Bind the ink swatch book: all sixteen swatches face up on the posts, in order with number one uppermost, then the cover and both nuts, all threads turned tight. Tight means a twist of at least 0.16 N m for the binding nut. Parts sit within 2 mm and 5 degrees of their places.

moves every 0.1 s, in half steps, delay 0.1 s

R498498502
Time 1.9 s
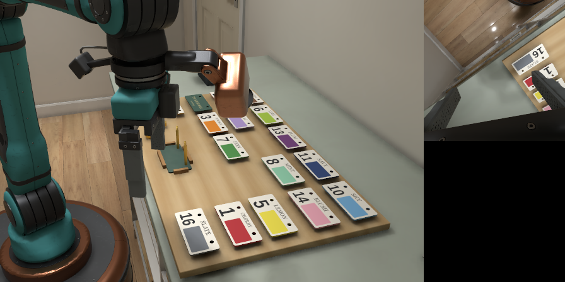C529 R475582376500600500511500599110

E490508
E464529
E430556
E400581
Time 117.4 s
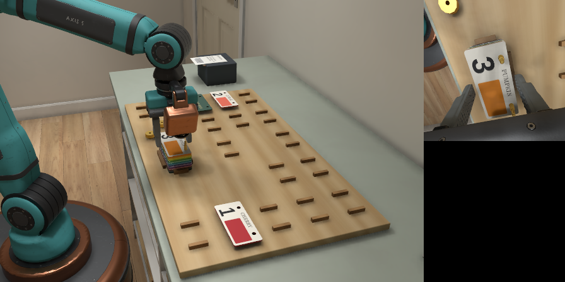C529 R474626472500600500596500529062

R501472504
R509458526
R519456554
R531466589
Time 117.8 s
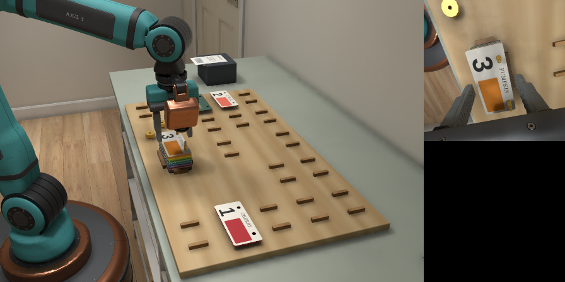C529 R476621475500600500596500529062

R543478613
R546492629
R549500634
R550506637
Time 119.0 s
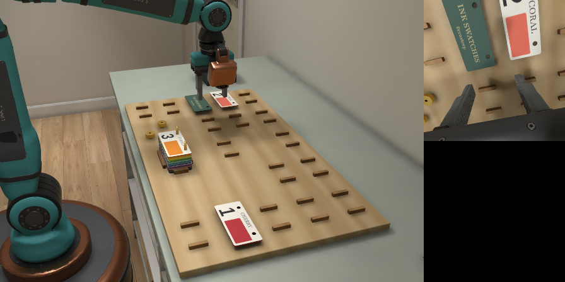C529 R499623535500600499596501529062

R541526611502500499500
R531520585
R522514559
R511508531
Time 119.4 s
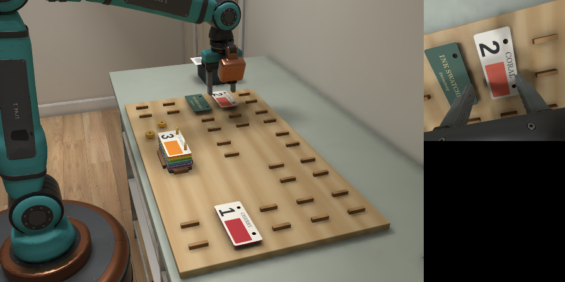C529 R505627552500600499596500529062

R504502514
hold
hold
hold
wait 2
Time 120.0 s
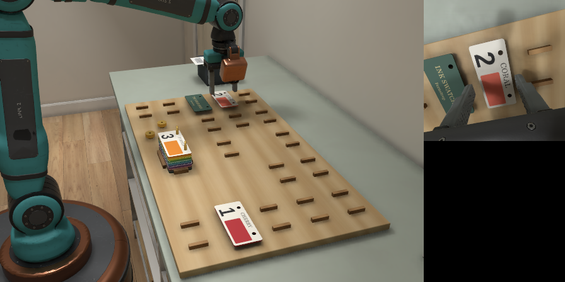C529 R506628555500600500596500529062

R499496498
R499496496
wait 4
R498508501
R499518502
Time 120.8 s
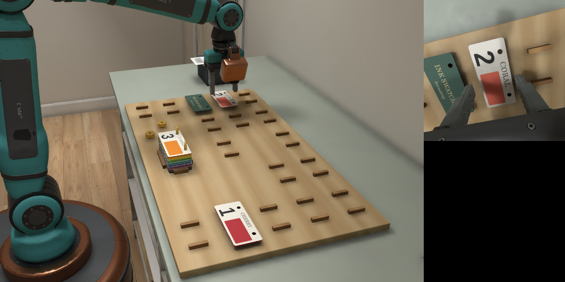C529 R506628554500600500596500529062

R499528502
R499532502
R498526499
R498518499
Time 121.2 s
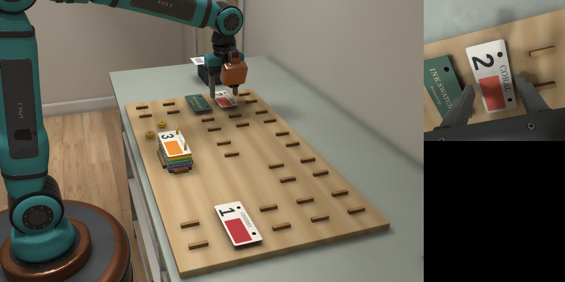C529 R507633555500600500596500529062

hold
hold
hold
R498498499500500500482
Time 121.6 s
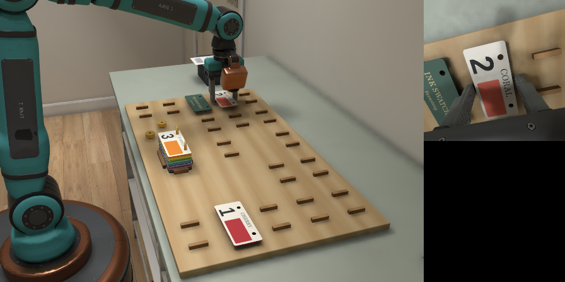C529 R507635555500600500596500529062

hold
hold
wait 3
R499484498
R495468494
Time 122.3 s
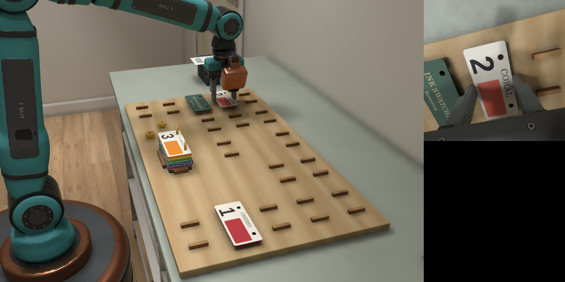C529 R507635555500600500596500529054

R489444476
R478428449
R467428417
R456434392
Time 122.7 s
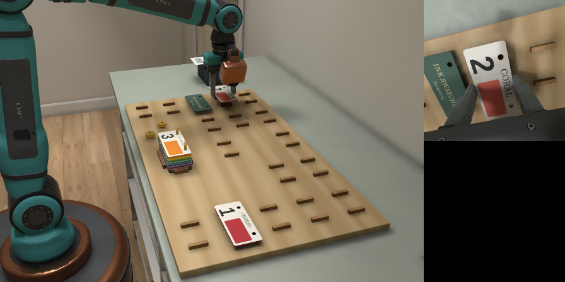C529 R505627551500600500596500529054

R451450374
R447464367
R446476362
R444486362
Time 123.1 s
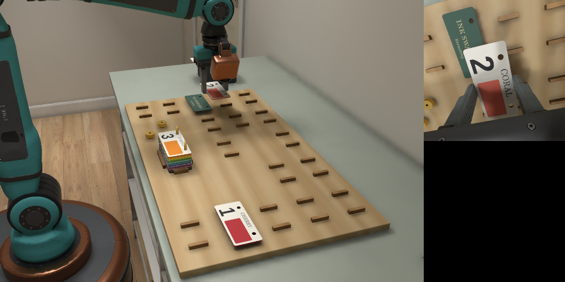C529 R499619534500600501596500529054

R445492360
R445496360
R447498360
R445500360
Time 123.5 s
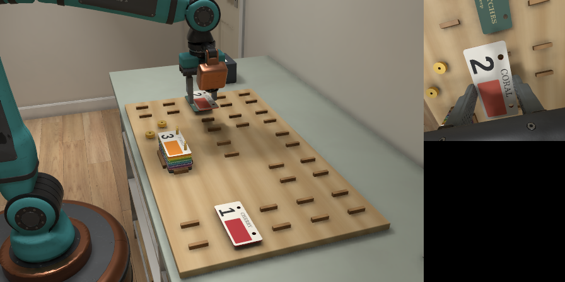C529 R490617512500600501596500529054

R445500360
R444500362
R448500371
R454500383
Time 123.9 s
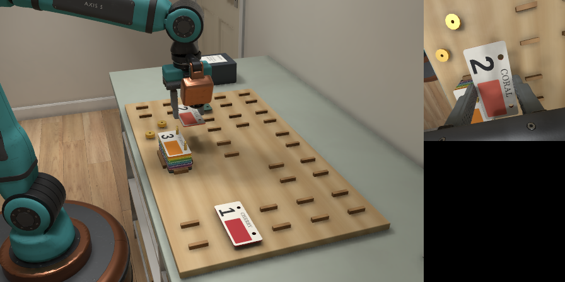C529 R480618487500600501596500529054

R465500410
R476500436
R486500464
hold
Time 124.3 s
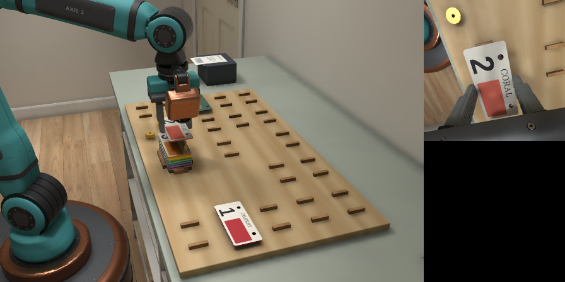C529 R475618473500600500596500529054

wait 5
R498498501
hold
hold
R498502501
R499508502
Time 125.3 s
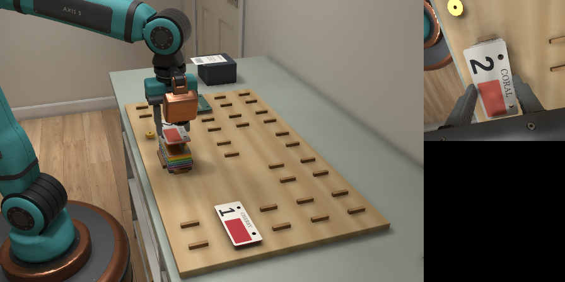C529 R475618471500600500596500529054

R499520502
R500530500
R498532499
R498530499500500500510
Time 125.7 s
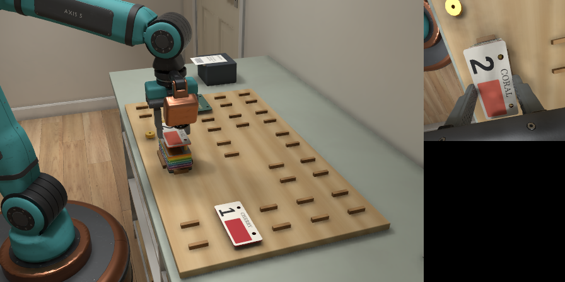C529 R475621472500600500596500529054

R498520499500500500508
hold
hold
R498498501
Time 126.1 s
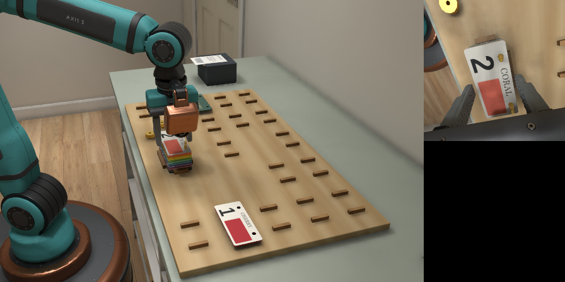C529 R475625471500600500596500529062

hold
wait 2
R501486498
R502474492
R516472467
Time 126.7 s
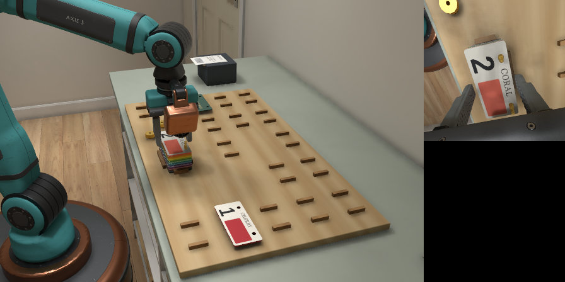C529 R475624471500600500596500529062

R532478437
R551490403
R564496381
R567502370
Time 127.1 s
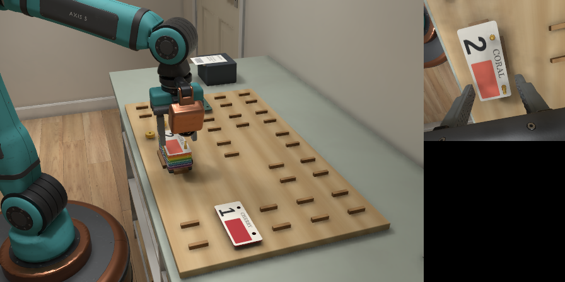C529 R480621461500600500596500529062

R568504366
R569510364
R571512365
R571518365
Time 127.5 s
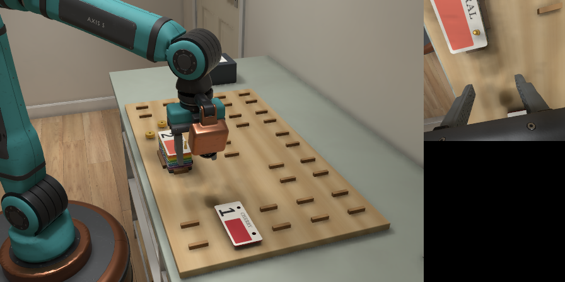C529 R492622440500600501596500529062

R570520367
R565522376
R560522387
R545518413
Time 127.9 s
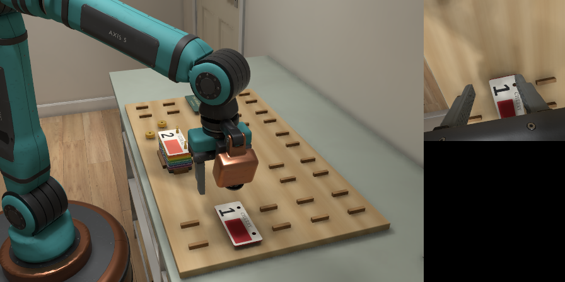C529 R503626419499600501596500529062

R531512440
R516506467
hold
hold
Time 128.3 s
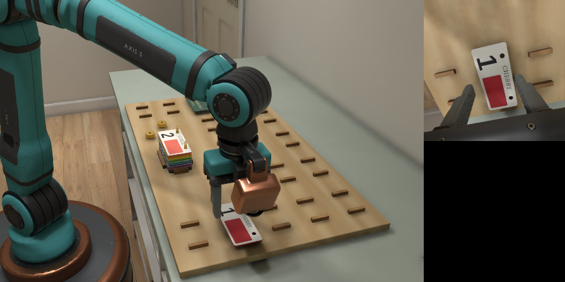C529 R508628409499600500596500529062

R499498502501500498500
hold
hold
hold
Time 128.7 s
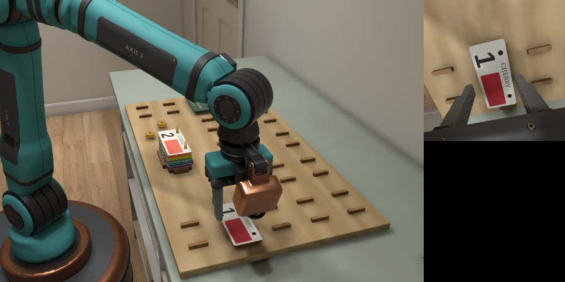C529 R508628409500600501596500529062

R499506502
R499516502
R499528502498500501500
R499532504
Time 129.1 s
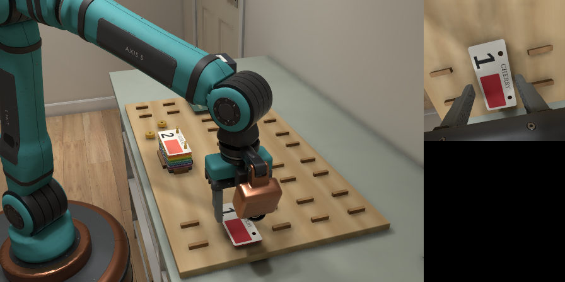C529 R509631409500600501596500529062

R499526504
R499518504
hold
hold
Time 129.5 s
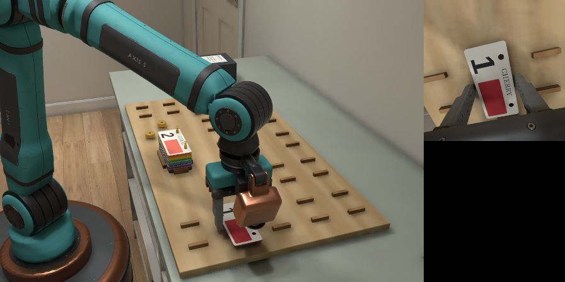C529 R509635409500600500596500529062

hold
R499498502500500500482
hold
hold
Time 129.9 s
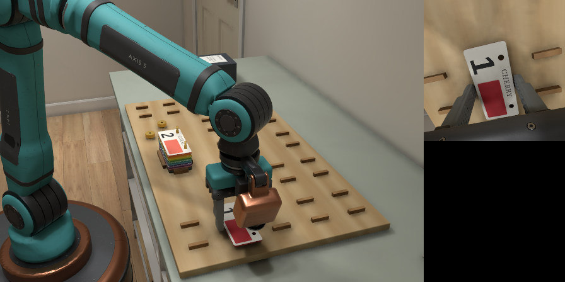C529 R509635409500600500596500529054

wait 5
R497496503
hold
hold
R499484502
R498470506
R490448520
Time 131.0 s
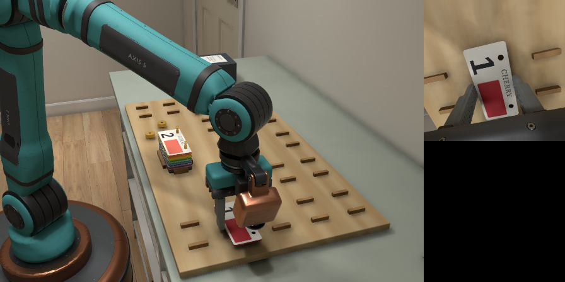C529 R509634409500600500596501529054

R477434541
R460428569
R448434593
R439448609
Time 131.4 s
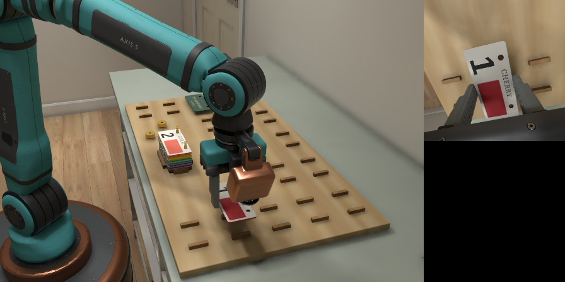C529 R504623418500600500596500529054

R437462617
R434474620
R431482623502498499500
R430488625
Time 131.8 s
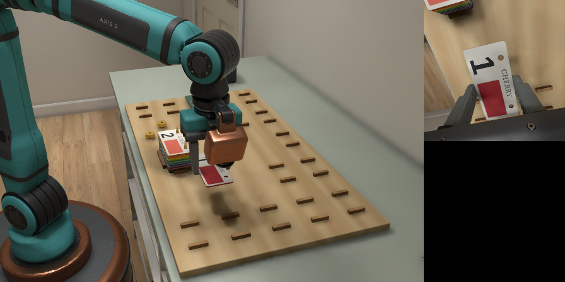C529 R494618437500600499596500530054

R430494625
R432498623
R432500621
R437500612
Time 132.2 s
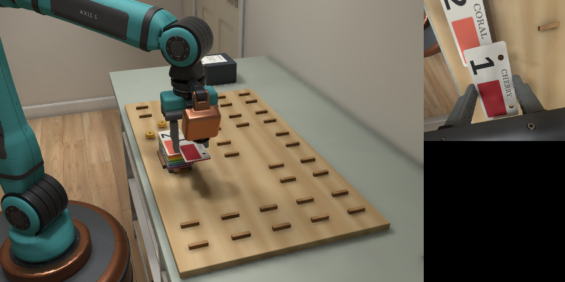C529 R483618456500600500595500530054

R443500600
R457500577
R470500554
R484498531
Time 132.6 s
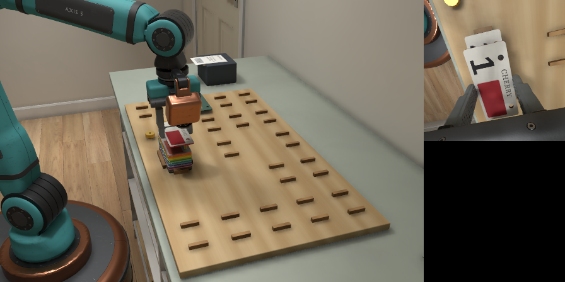C529 R476618469501600500595500530054

hold
hold
hold
R498498499
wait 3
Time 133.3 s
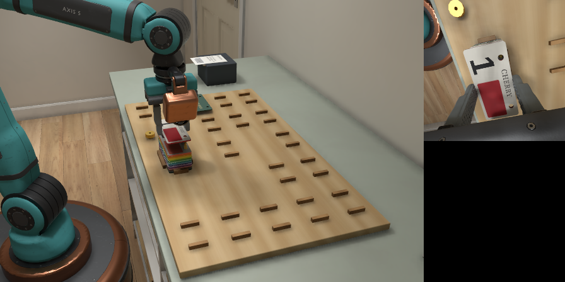C529 R474618472500600500595500530054

R498498499
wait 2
R498502499
R498508499500502500500
R498518499
R498526499
R498528499
